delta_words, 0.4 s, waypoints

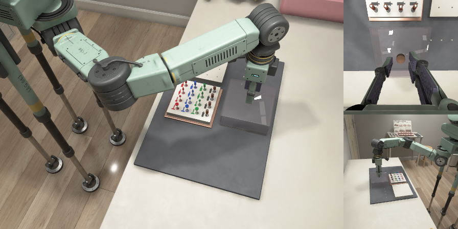R 181 739 556, 0 100 1, 32 -1 95, 36. Base. Camera 1628, -5 83 55, 100 6 0

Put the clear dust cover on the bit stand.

R down 18 tipaway 0 close 4 B499500500
